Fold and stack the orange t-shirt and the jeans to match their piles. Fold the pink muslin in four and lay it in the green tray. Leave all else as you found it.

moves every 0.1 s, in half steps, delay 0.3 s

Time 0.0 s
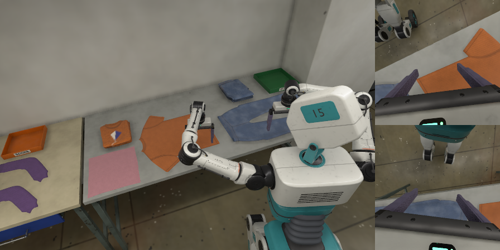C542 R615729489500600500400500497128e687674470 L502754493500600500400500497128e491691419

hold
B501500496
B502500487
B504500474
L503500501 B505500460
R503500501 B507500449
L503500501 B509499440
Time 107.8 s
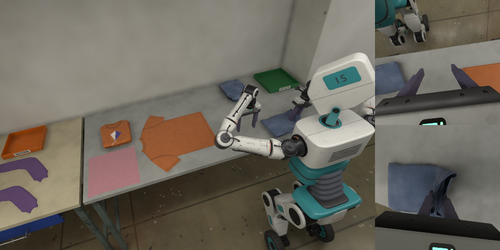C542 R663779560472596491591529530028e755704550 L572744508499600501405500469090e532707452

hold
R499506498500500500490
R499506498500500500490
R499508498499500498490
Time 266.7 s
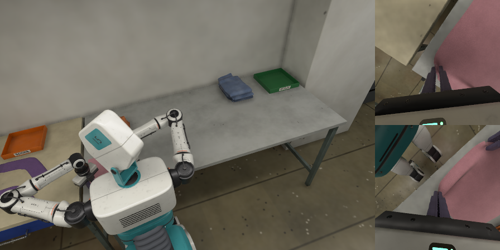C542 R404772453500600500415500552002e469701490 L350781434500600500545500589003e297715381

hold
hold
hold
hold
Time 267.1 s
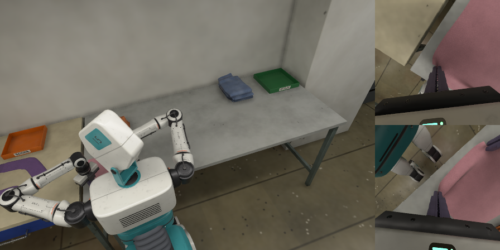C542 R404772453500600500415500552002e469701490 L350781435499600500545500589003e297715383

L500508500
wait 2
L501504502
L499498503500498500500
L499492503
L499486503502498499495
L497484503502496499500
L495484504500496500500
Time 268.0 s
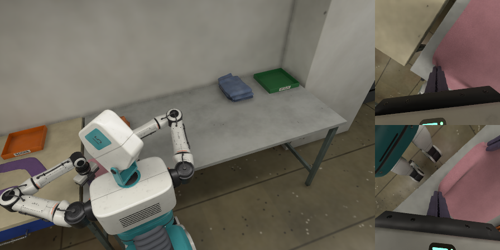C542 R404773453500600499415500552002e469701490 L350780435500600500544501590003e297715383

L498484505500494500500
L498484507500494500500
L496486508500494500500
L494486508500494500500
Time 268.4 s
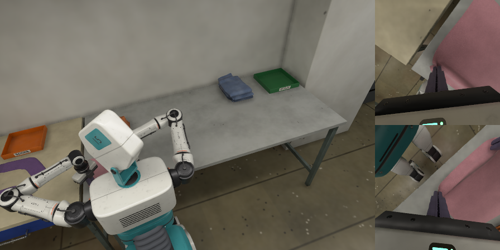C542 R404772453500600500415500552002e469701490 L350777436500600500541500591002e297713382

L496488508500496500500
L498494505500498500500
L499498503
hold
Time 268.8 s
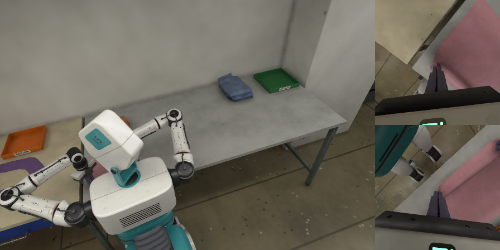C542 R404772453500600500415500552002e469701490 L349774438500600500538500593002e297712383

hold
hold
R498494507497504499500 L498494505497494499500
R496486514497510499500 L495486510496490499500
R497478522495514498500 L493478517494486500500
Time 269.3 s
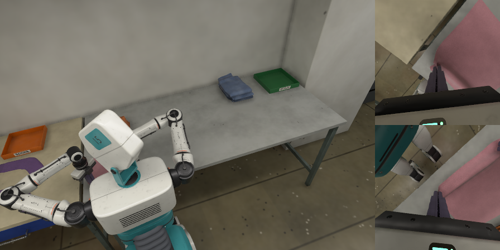C542 R404772453500600500415500552002e469701490 L349773438500600500537500593002e297712383

R496474527495516498500 L492472520493484498500
R495474527494518496500 L493472522493482498500
R494476525494520496500 L493474522494482500500
R493476523494518496500 L492476520492482501500
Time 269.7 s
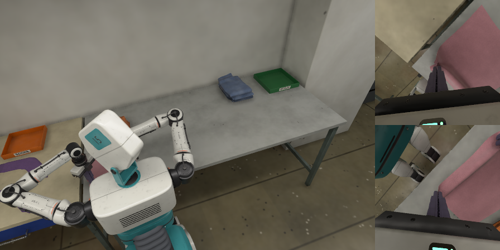C542 R403768457501600496420503560002e471700490 L347769441501600496528504596002e298710387

R495478523494518496500 L492478520491482499500
R495480523494518496500 L492478520492482501500
R495480523494518496500 L492478520494482500500
R495480521494518496500 L493480517492482501500e510482518
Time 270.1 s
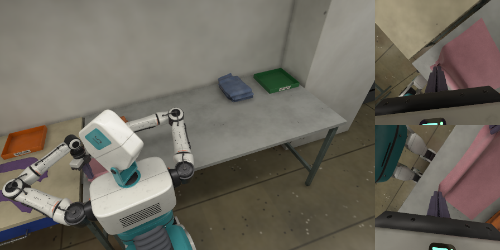C542 R402763463503600491430509570002e471699490 L346763446503599490515510598002e301708392

R496480520494518494500 L493482517492482501500
R496482520494518494500 L493482517492482501500
R496484518494518496500 L493484515492482501500
R498488513496514495500 L494488513494486502500
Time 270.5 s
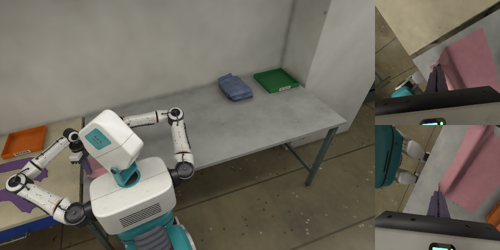C542 R400758467505599485440515579002e471698489 L344759450505599484501516599002e303705397

R499492509497510497500 L496492508496490501500e509484508
L497496503
hold
hold
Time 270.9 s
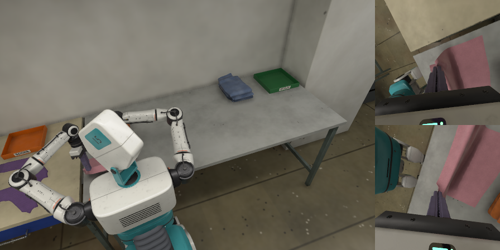C542 R399756470506598480450520584002e470698489 L343756453507598480490520597002e305702400

hold
B501500500
B510500500
B524500500
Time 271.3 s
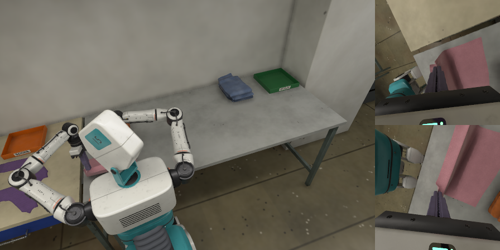C542 R399755470506598480450520584002e470698489 L343756453507598480490520597002e305702400

B536500500
R499502504 B537500500
B528500500
hold
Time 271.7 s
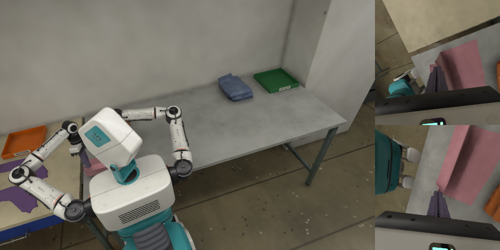C542 R396755479506598481450520584002e466698497 L340756461507598481490520597002e302702408

hold
hold
hold
hold
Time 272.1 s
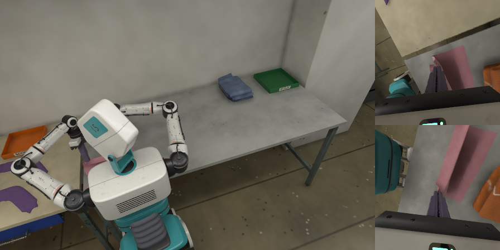C542 R393756486506598480450520584002e463698504 L336756468507598480490521597002e298702415

hold
R500500500 L500500500
hold
hold
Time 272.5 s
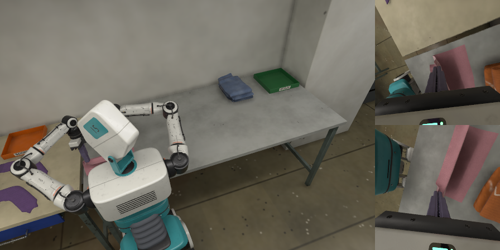C542 R393755485506598480450520584002e463698504 L337756467507598480490520597002e299702414

hold
hold
hold
hold
